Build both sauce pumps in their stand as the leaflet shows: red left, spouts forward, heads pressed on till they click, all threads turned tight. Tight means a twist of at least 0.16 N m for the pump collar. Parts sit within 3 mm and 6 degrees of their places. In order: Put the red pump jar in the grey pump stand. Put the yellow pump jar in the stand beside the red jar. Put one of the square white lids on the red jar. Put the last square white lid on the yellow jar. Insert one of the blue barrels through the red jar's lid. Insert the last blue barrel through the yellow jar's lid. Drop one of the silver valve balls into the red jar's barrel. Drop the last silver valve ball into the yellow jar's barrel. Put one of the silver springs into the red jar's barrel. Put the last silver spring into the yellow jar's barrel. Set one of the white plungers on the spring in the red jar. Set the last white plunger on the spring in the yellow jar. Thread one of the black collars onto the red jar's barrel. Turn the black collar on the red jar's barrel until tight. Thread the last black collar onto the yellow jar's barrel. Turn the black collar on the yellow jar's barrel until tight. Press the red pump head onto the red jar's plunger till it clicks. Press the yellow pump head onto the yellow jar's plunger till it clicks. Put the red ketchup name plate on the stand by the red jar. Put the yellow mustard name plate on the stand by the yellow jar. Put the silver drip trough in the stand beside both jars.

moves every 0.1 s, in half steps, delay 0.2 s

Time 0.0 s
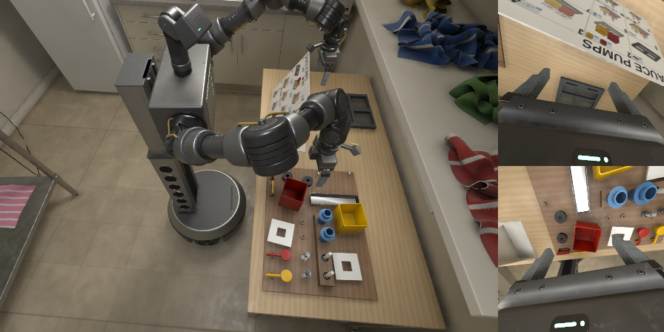C557 R561679364500600500502500400110e511597327 L583671483500600500498500600110e524598508

hold
L490494502
L471484502
L444466504
L417448501e443444549
L403434491500504500500e430434541
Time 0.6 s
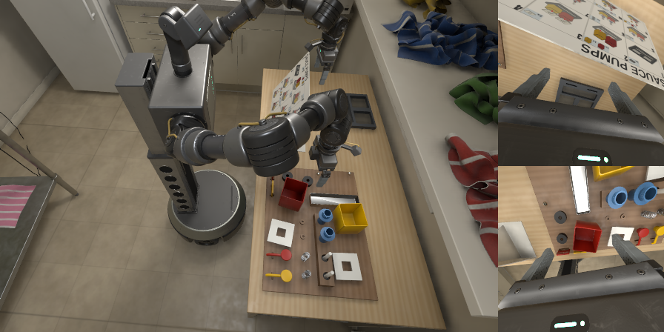C557 R561679364500600500502500400110e511597327 L578668483500600500498500600110e521595513

L400426477500510500500e430436524
L412422458500518500500e432438495
L425420442501524502500e431438468
L432418431501528502500e436442447
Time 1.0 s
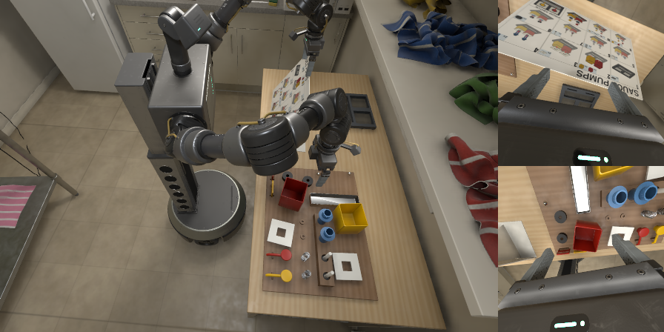C557 R561679364500600500502500400110e511597327 L560654480501600500504500600110e508583518

L434418426499528503500e440452441
L440424430499526503500e446460441
L447432438501524502500
L461448452500520500500
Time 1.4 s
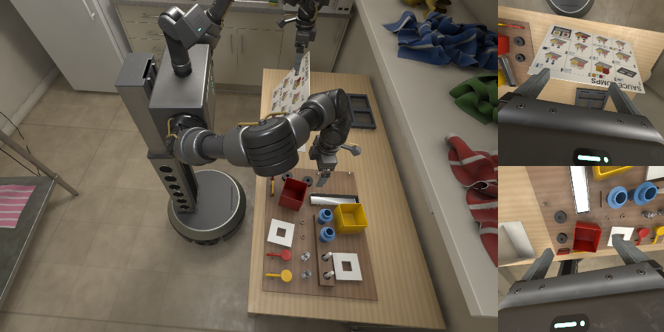C557 R561679364500600500502500400110e511597327 L549641468500600500520500598110e498575511

L475464467500512500500
L485480482498506501500
hold
hold
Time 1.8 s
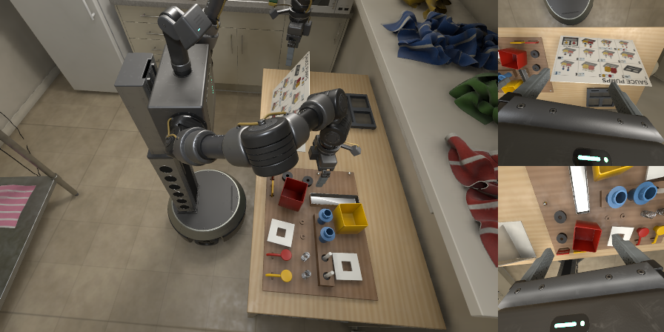C557 R561679364500600500502500400110e511597327 L542631459500600501531499595110e490570501

L501500502
hold
hold
R500510500e500510500 L500510500e499510496
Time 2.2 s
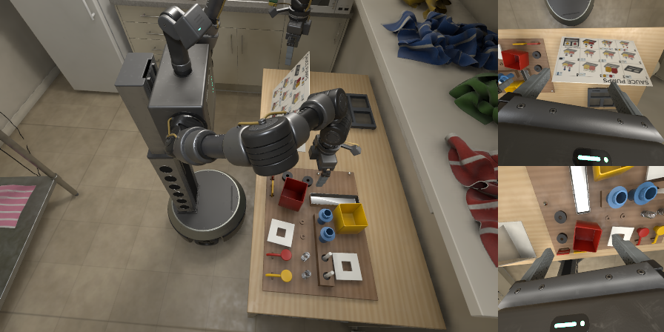C557 R561679364500600500502500400110e511597327 L541631459500600500531500595110e489569501

R500526500e500526500 L500526500e499526496
R498544501e500544500 L500544500e499542498
R500556500e501552497 L500556500e504550505
R500560500e503556497 L500562500e509554507
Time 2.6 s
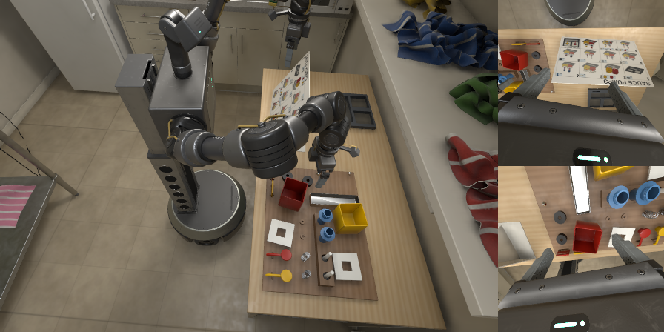C557 R561683364500600500502500400110e511602327 L541635459500600500531500595110e489574500

R500556500e504554499 L500556500e506552504
R500550500e502550499 L500550500e502548499
R500546500e500546500 L498546501e499546498
R498542501e498546501 L498544501e497546497
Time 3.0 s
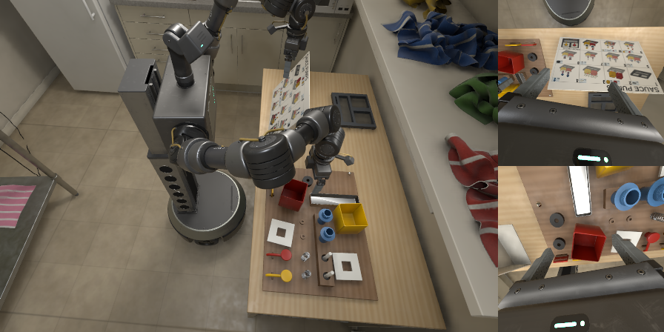C557 R561693364500600500502500400110e512610327 L542645459500600500531500595110e490582502

R500530500e495538504 L498532501e489540487
R500516500 Le491524488
hold
hold
